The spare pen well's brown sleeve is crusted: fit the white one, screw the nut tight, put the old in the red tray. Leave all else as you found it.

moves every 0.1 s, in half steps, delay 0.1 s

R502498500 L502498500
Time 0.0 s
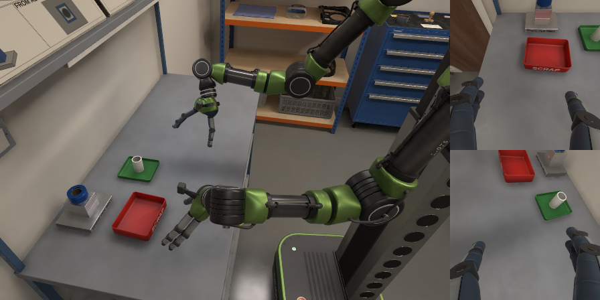C541 R477669464456579458413474542126t500425646i512574647m488574647e572620481 L475669368437577507521509597126t500575645i512426647m488426647e592631359

B500501498
B500503492
B501505484
B501508475
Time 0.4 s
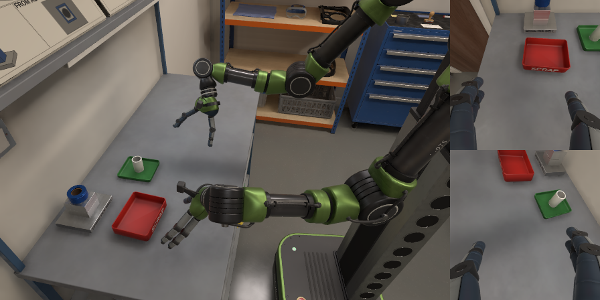C541 R477669466456579458413474543126t500425646i512574647m488574647e572620481 L474669369437577508522509597126t500575645i512426647m488426647e592631359

B501511467
B501515459
B502517451
B503519444
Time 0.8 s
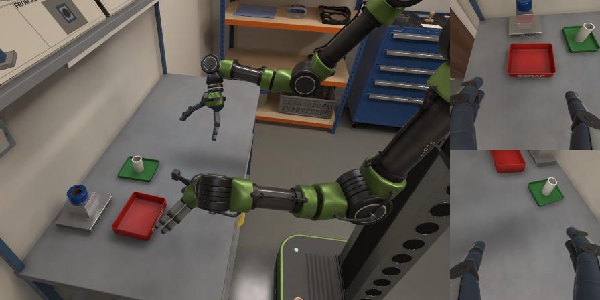C541 R482669477452579463418474551126t500425646i512574647m488574647e577620482 L470669381438577514532509594126t500575645i512426647m488426647e586631359

B503521438
B503523432
B504525426
B504526422
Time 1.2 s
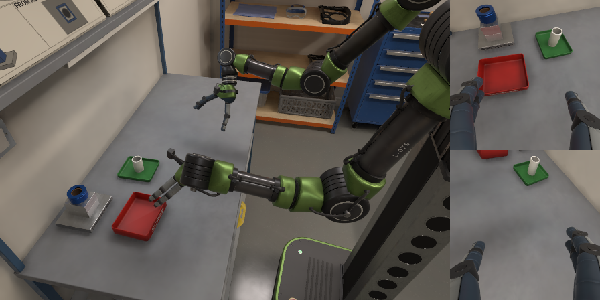C541 R494669495446579472429474565126t500425646i512574647m488574647e588620484 L464669403442577525548509587126t500575645i512426647m488426647e575631360

B504528419
B504528416
B505529413
B505530412
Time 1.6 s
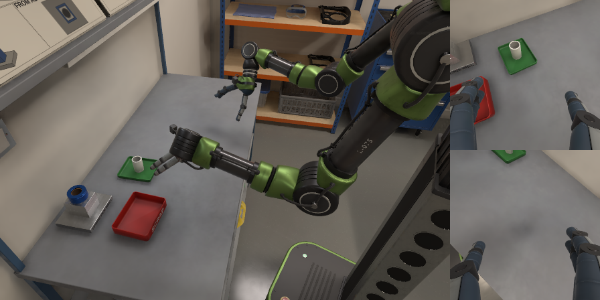C541 R513669515441579486446474580126t500425646i512574647m488574647e601620482 L463669433449577538567509574126t500575645i512426647m488426647e561631365

B505530411
B505530412
B505529413
B505529415
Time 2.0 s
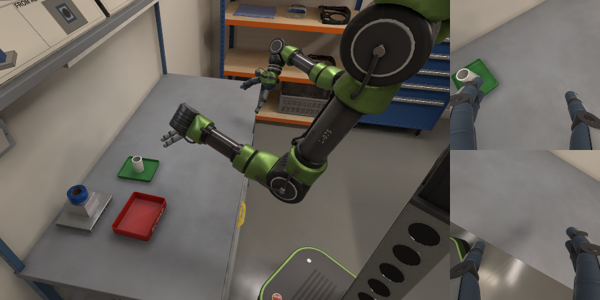C541 R538669531439579501467474591126t500425646i512574647m488574647e616620477 L469669464460577549583509555126t500575645i512426647m488426647e548631374

B504528418
B504527422
B504525426
B504523431
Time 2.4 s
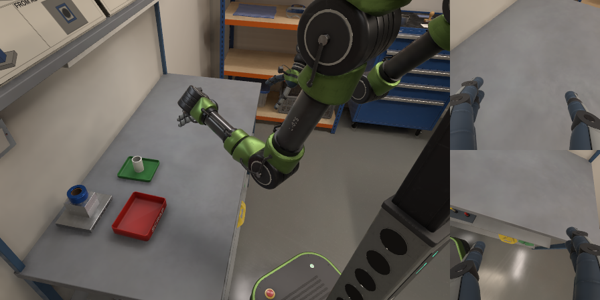C541 R565669540441579515489474596126t500425646i512574647m488574647e628620469 L482669490472577557594509534126t500575645i512426647m488426647e537631385

B503521437
B502519444
B502516451
B502514458
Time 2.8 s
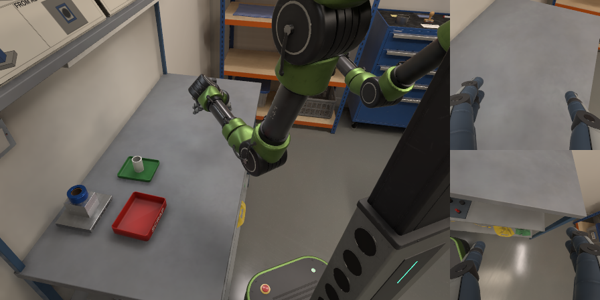C541 R585669543444579525506474596126t500425646i512574647m488574647e636620462 L495669508483577561598509517126t500575645i512426647m488426647e531631395

B502511466
B501509474
B500506483
B500503492
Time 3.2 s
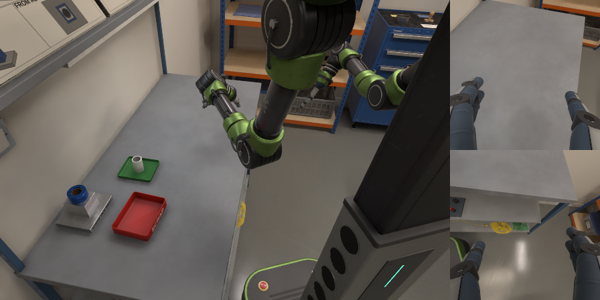C541 R596669543447579530515474595126t500425646i512574647m488574647e639620457 L503669516488577562599509508126t500575645i512426647m488426647e529631401

hold
hold
hold
L474500491498496500500t500494500i500506500m500506500
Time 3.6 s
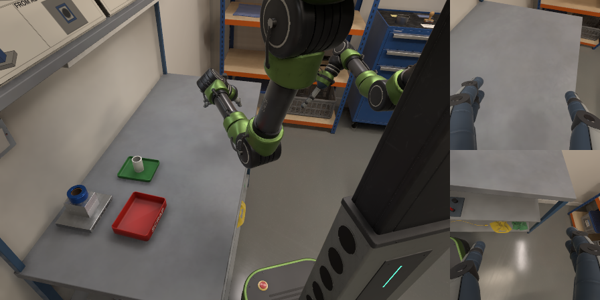C541 R597669542447579530516474595126t500425646i512574647m488574647e640620456 L504669517489577562599509507126t500575645i512426647m488426647e529631402

L444502484494490498500t500488500i500512500m500512500
L407504473490482496500t500488500i500512500m500512500
L385504466486478496500t500489500i500511500m500511500
L371504460486476496500t500489500i500511500m500511500
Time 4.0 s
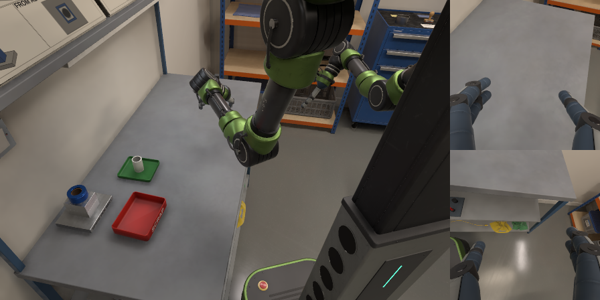C541 R597669542447579530515474595126t500425646i512574647m488574647e640620456 L494669514486580559599507513107t500563646i512439647m488439647e527631403

L369502454484476495500t500489500i500511500m500511500
L370502448484474493500t500489500i500511500m500511500
L374500442484474493500t500497500i500502500m500502500
L376500436486474494500t500487500i500510500m500510500
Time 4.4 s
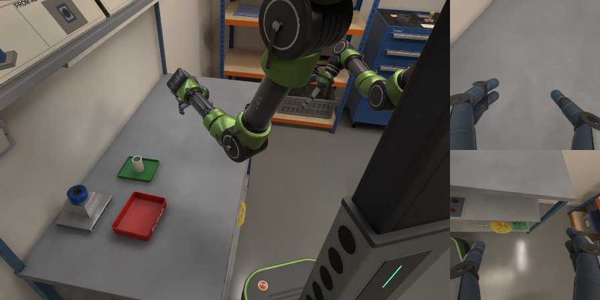C541 R597669542447579530515474595126t500425646i512574647m488574647e640620456 L472670507481585549596506527081t500550646i512451647m488451647e519629406

L378498430486474494500t500500499i500500499m500500499
L382496426486474492500t500488499i500510500m500510500
L386496420486474492500t500502500i500499500m500499500
L391494415486476492500t500502500i500499500m500499500
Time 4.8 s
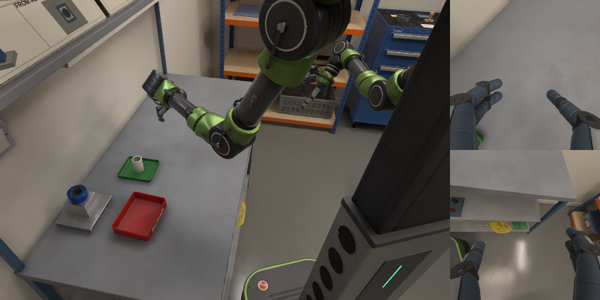C541 R597669542447579530515474595126t500425646i512574647m488574647e640620456 L451670495479590539591504540067t500542645i512457647m488457647e511626407

L393494409486476492500i500497500m500497500
L397492405486476492500
L401490401488474492500
L407488397488474490500
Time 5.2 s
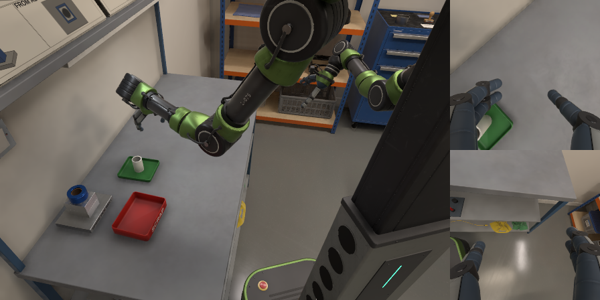C541 R597669542447579530515474595126t500425646i512574647m488574647e640620456 L432670480479593529585503553074t500546645i512455647m488455647e502623406

L413488391488474490500
L418486387488476490500
L422486383488476490500
L426484382488476490500
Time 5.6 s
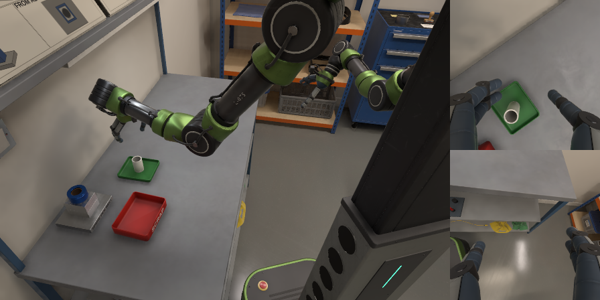C541 R597669542447579530515474595126t500425646i512574647m488574647e640620456 L417668462481596520576501565074t500546645i512455647m488455647e493620403

L432484378488474488500
L438482376488474488500
L444482374490476488500
L450480370490476488500
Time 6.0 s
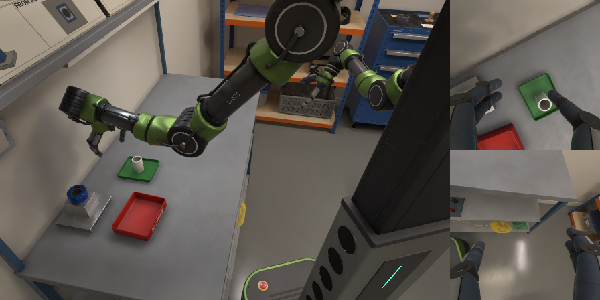C541 R597669542447579530515474595126t500425646i512574647m488574647e640620456 L405666441486598511566501575074t500546645i512455647m488455647e485615398

L454478368492476488500
L462478365490476488500
L466476365492476488500
L474478371492476488500
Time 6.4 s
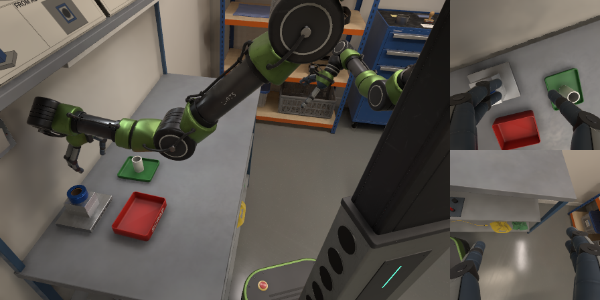C541 R597669542447579530515474595126t500425646i512574647m488574647e640620456 L397663419493600505555500584074t500546645i512455647m488455647e477611390

L476478383494478488500
L483482405494482490500
L488486432494488494500
L495490460
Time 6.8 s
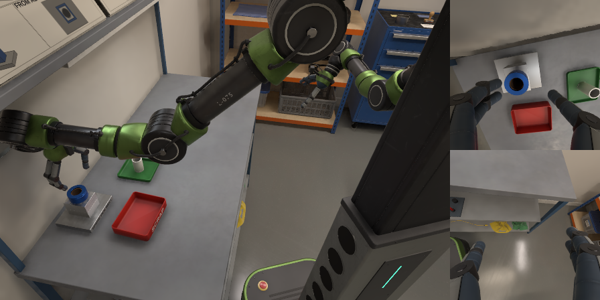C541 R597669542447579530515474595126t500425646i512574647m488574647e640620456 L393660402499600502545499589074t500546645i512455647m488455647e472607382

hold
hold
L502498498500500500500
hold
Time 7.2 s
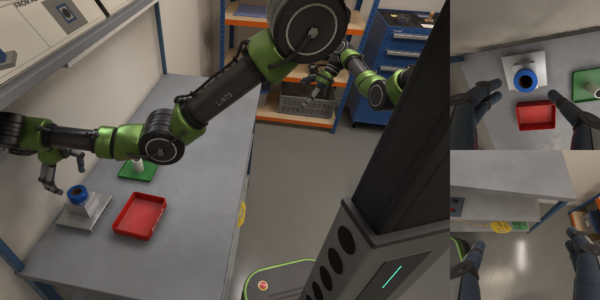C541 R597669542447579530515474595126t500425646i512574647m488574647e640620456 L392659397500600500543500590074t500546645i512455647m488455647e471606381

hold
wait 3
L506494500
hold
hold
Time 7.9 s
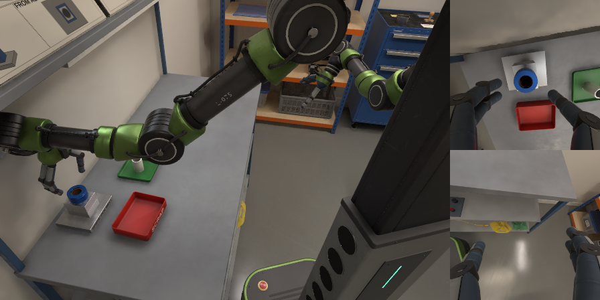C541 R597669542447579530515474595126t500425646i512574647m488574647e640620456 L392659397500600500543500590074t500546645i512455647m488455647e471605381

hold
hold
L502510498500506500500t500495500i500505500m500505500
L502522498500512500500
L504534498500520500500
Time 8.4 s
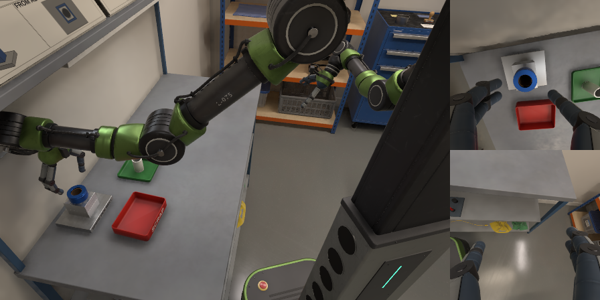C541 R597669542447579530515474595126t500425646i512574647m488574647e640620456 L392659397500600500543500590072t500545645i512456647m488456647e471606381

L504540498500524500500t500494500i500504500m500504500
L504544498500526500500t500499500i500501500m500501500
L504544498500526500500
L504544498500526500500
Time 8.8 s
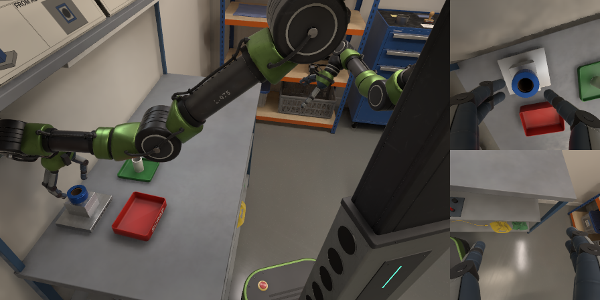C541 R597669542447579530515474595126t500425646i512574647m488574647e640620456 L392666397500600500554500584061t500539645i512461647m488461647e469603381

L504540498500524500500
L504534498500520500500
L504524498502514500500
hold
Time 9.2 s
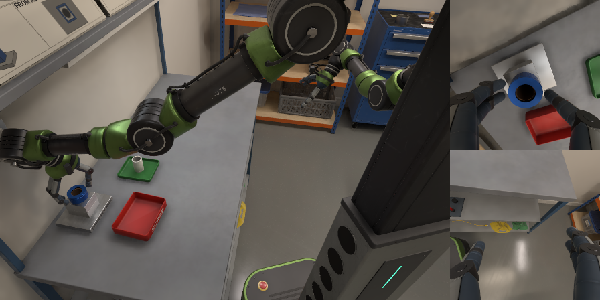C541 R597669542447579530515474595126t500425646i512574647m488574647e640620456 L392673397501600500566500575063t500540645i512460647m488460647e465599382

L504504498500504500500
hold
Lt500496500i500504500m500504500
Lt500488500i500512500m500512500
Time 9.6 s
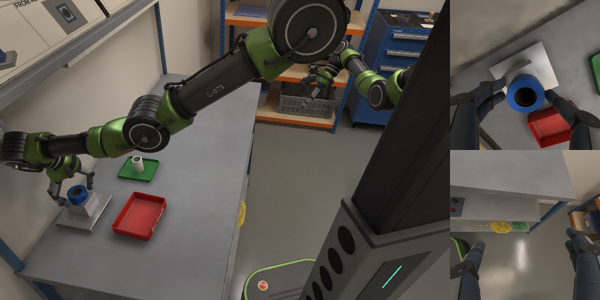C541 R597669542447579530515474595126t500425646i512574647m488574647e640620456 L392675397501600500569499573063t500540645i512460647m488460647e464597382

Lt500488500i500512500m500512500
Lt500496499i500503499m500503499
Lt500488497i500508498m500507498
Lt500476492i500517495m500516495
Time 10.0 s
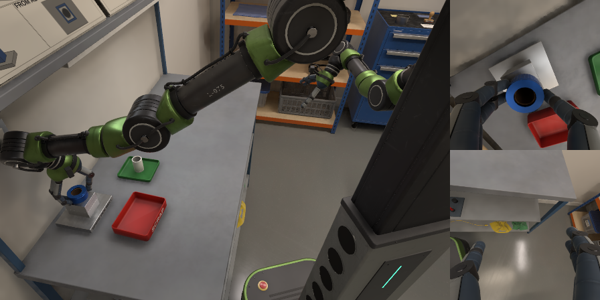C541 R597669542447579530515474595126t500425646i512574647m488574647e640620456 L392675397501600500569500573050t500534646i512467647m488468647e464597382

Lt500471489i500522494m500521494
Lt500472490
Lt500470490i500524494m500523494
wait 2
L500496496500454502500
L500496496500408502500
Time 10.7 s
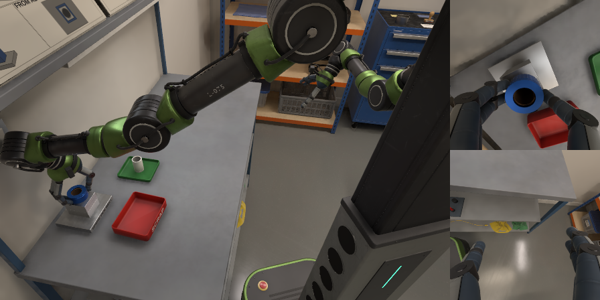C541 R597669542447579530515474595126t500425646i512574647m488574647e640620456 L393676397501600500569500573046t500532644i512468646m488469646e464597382

L500496496500372502500
L502496496502362500500
L502496496502358500500t500472491i500521494m500520495
L502496496502358502500t500474492m500519495
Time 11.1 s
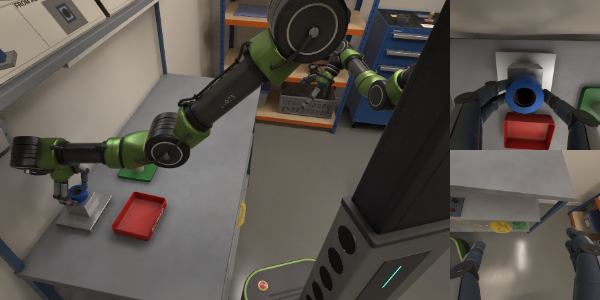C541 R597669542447579530516474595126t500425646i512574647m488574647e640620456 L392676397501600499516501599046t500532645i512468646m488469646e475610380

L502496496500358502500i500520495
L502496496500358502500t500475493i500519495m500518496
L504496496500358502500
L504496496500366502500t500481495i500514497m500513497
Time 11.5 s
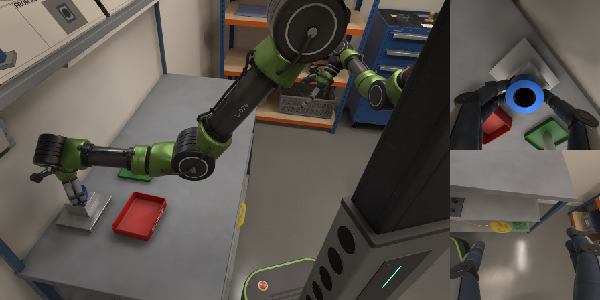C541 R597669542447579530515474595126t500425646i512574647m488574647e640620456 L392676397501600500439501579047t500533645i512469646m488469646e489620381

L502496496500404502500t500493499i500505499m500505499
L502496496500458502500t500501500i500499500m500499500
L504496496498530502500t500502500i500498500m500498500
L504496496498586502500t500503500i500497500m500497500
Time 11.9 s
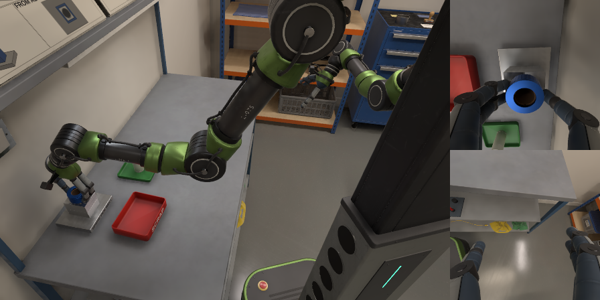C541 R597669542447579530515474595126t500425646i512574647m488574647e640620456 L392675397501600501405500530049t500534645i512468646m488468646e495623384

L502498496500624500500
L500498498502638500500
L500496500502642500500t500498500
L502496500502642500500
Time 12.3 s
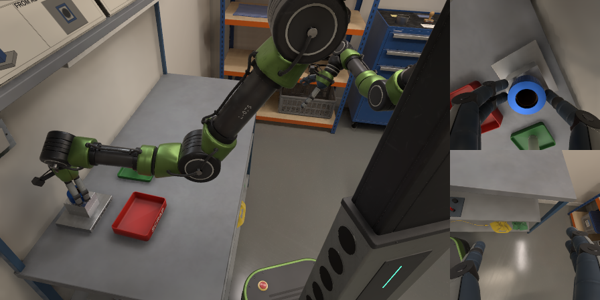C541 R597669542447579530515474595126t500425646i512574647m488574647e640620456 L392676396501600499437501578056t500538645i512465646m488466646e490621381

L502496500502642500500t500498499
L502496500504642500500
L502496498502642498500
L502494500502634498500t500500501i500504500m500504500
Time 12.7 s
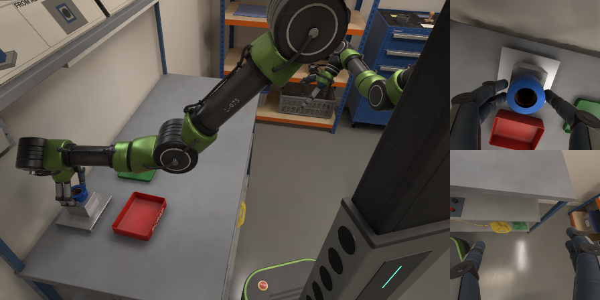C541 R597669542447579530515474595126t500425646i512574647m488574647e640620456 L392676396500600499515501599055t500537644i512465646m488466646e476610380

L504494500502596498500i500505500m500505500
L504494500502546498500t500500501i500505500m500505500
L504496498500472500500t500499500i500501500m500501500
L502496498498414500500t500488498i500508498m500508498
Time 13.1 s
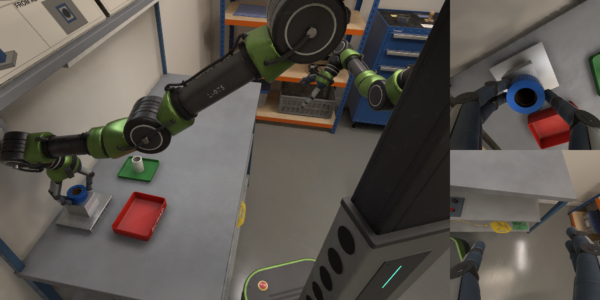C541 R597669542447579530515474595126t500425646i512574647m488574647e640620456 L392675396500600500570500572052t500537645i512468647m488469646e464598382

L504496498500374500500t500476494i500517496m500517496
L504494500500360500500t500469490i500522493m500522493
L504494500502356502500t500471491
L504492498502356502500t500471491i500523494m500523494
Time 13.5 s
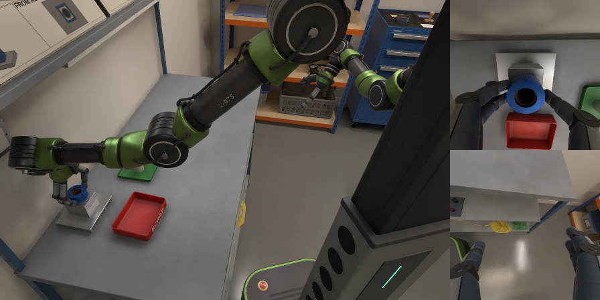C541 R597669542447579530515474595126t500425646i512574647m488574647e640620456 L392675397501600499518501598047t500534645i512470646m488470646e475609380

L504492498502356502500t500473492i500522494m500522494
L502492498500356502500
L502490498500356502500t500474493i500520495m500520495
L502490500500364504500
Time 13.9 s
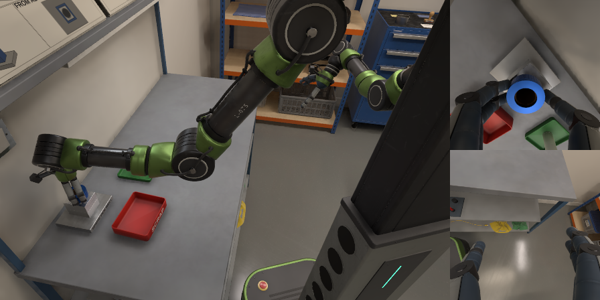C541 R597669542447579530515474595126t500425646i512574647m488574647e640620456 L392675397502600500439501579047t500534644i512470646m488471646e489620381

L500490498500404504500t500475493
L500490498500448504500
Lt500476494i500519495m500519495
hold
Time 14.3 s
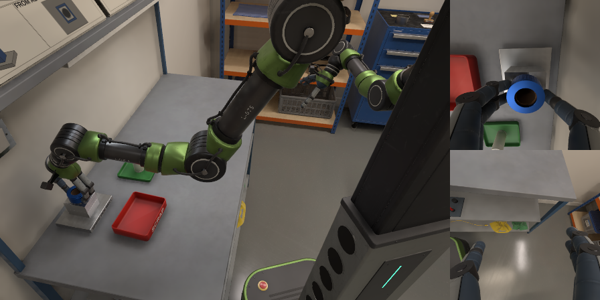C541 R597669542447579530515474595126t500425646i512574647m488574647e640620456 L393675397501600501404501529047t500534645i512470646m488471647e495624384

Lt500477494i500518495
Lm500518495
L500492498t500488498i500509498m500510498
L502496498500502502500t500500501i500501500m500501500
L502496498500526502500t500501500i500499500m500499500
L502498498500570500500t500503500i500498500m500498500
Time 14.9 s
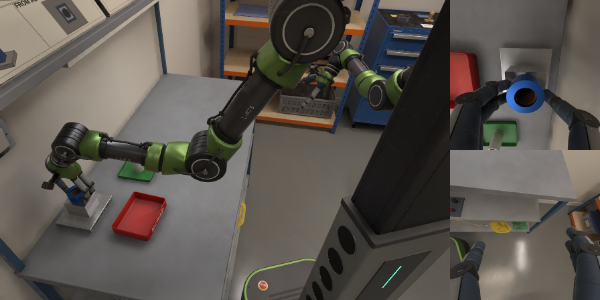C541 R597669542447579530515474595126t500425646i512574647m488574647e640620456 L392675397501600501404500527049t500535645i512469647m488469647e495624384

L502500498500612500500t500503500i500498500m500497500
L502500498500634500500t500502500i500498500
L500498498502642502500
L500498500502642500500t500499500i500497500m500497500
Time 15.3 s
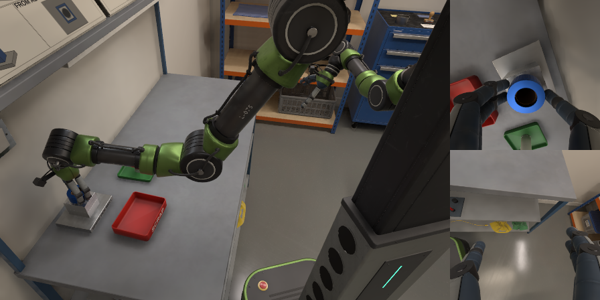C541 R597669542447579530515474595126t500425646i512574647m488574647e640620456 L393675396501600499430501571055t500538645i512467647m488467647e491621382

L502498500502642500500
L502496500502642498500
L504496498502642498500
L502496500502642498500
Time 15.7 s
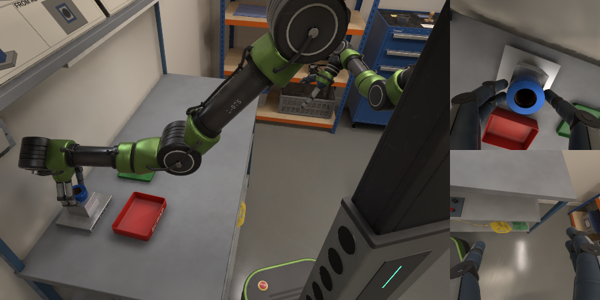C541 R597669542447579530515474595126t500425646i512574647m488574647e640620456 L392675397499600499505501600056t500538645i512464647m488464647e478612380

L504496500502618498500t500495500i500505500m500505500
L504494500502574498500t500499500
L506496500500508498500t500501500i500505500m500505500
L504496498500440500500t500497500i500502500
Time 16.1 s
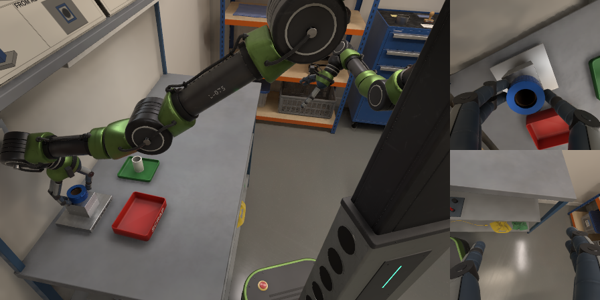C541 R597669542447579530515474595126t500425646i512574647m488574647e640620456 L392675397500600500569500573052t500536645i512467647m488467647e464598382

L504498496500390500500t500485497i500509498m500510498
L506496498500366500500t500474493i500518495m500519495
L506496498500358500500t500469489i500522493m500523493
L504496498502356500500t500472491i500521494m500521494
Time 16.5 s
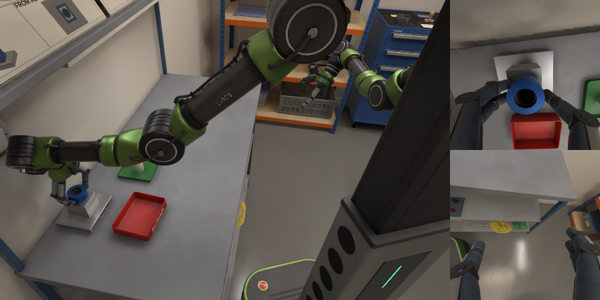C541 R597669542447579530515474595126t500425646i512574647m488574647e640620456 L392675397500600499528501596048t500535645i512470646m488469647e473608380

L504496498502356502500i500522494m500522494
L504496498502356502500t500473492i500521494
L504496498500356502500t500474492m500521494
L504496498500356502500t500474493i500520495
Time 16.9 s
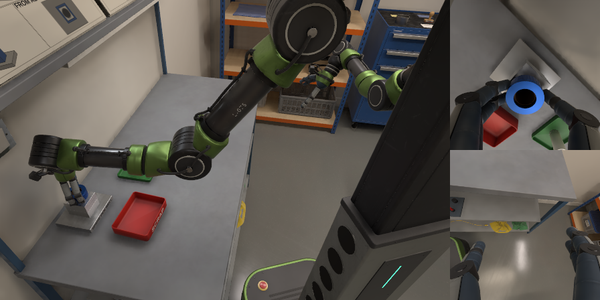C541 R597669542447579530515474595126t500425646i512574647m488574647e640620456 L392675397501600499448501585047t500534645i512470646m488469647e487619381

L504494500500382504500t500487497i500510498m500511498
L504494500500426504500t500499500i500500501m500500501
L502496500500492502500t500501500i500499500m500498500
L502496500500560502500t500502500i500497500m500497500
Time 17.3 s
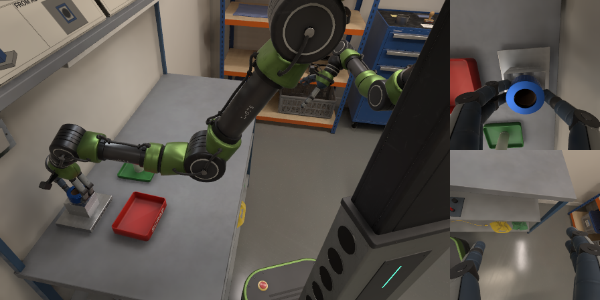C541 R597669542447579530515474595126t500425646i512574647m488574647e640620456 L392675397501600500405501532049t500535645i512469647m488469647e495624384

L502498498500610500500t500502500
L502498498500634502500
L500496498502640502500m500499500
L500496498502642502500
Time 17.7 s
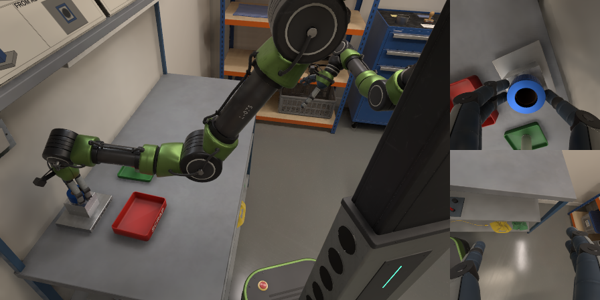C541 R597669542447579530515474595126t500425646i512574647m488574647e640620456 L393675397501600499430501571054t500538645i512467647m488466647e491621382

L500496498502642500500
L500496500502642498500t500499500i500498500m500497500
L500496500502642498500
L502496500502642498500i500498500m500498500
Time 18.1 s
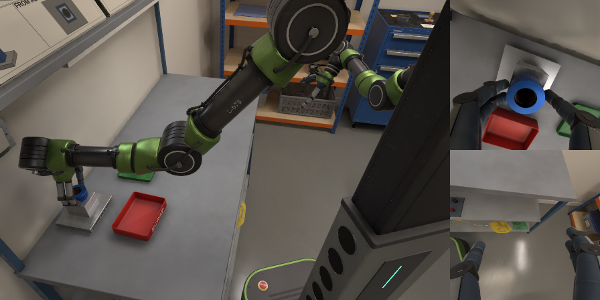C541 R597669542447579530515474595126t500425646i512574647m488574647e640620456 L392675396500600499505501600055t500538645i512466647m488465647e478612380

L504494500502618498500t500495501i500505500m500505500
L506494500502574498500i500505500
L504494498500508498500t500501500i500505500m500505500
L504496496500440500500t500495499i500504499m500504499
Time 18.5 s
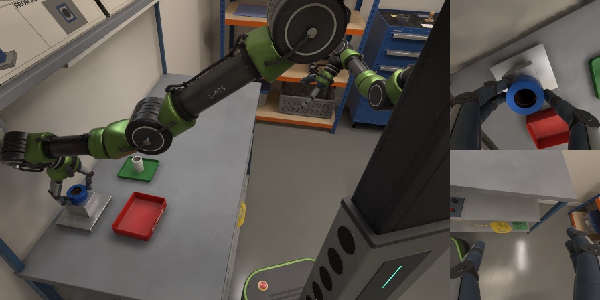C541 R597669542447579530515474595126t500425646i512574647m488574647e640620456 L392675397500600500569500573051t500535646i512468647m488467647e464598382

L504496496500390500500t500483496i500512497m500512497
L504494498500366500500t500471491i500519495m500519495
L504494498500358500500t500469489i500522494m500521494
L504492498500356500500t500470490m500522494
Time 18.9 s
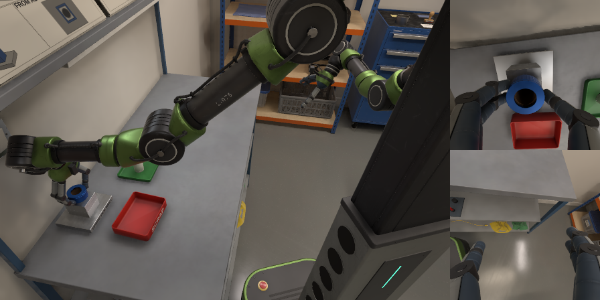C541 R597669542447579530515474595126t500425646i512574647m488574647e640620456 L392675397500600499529500596047t500534645i512470646m488469646e473608380

L504492498500354502500t500472491m500521494
L504492498500354502500t500474492i500521495m500520495
L504490498500356504500i500520495
L504490498500356504500t500475493m500519495
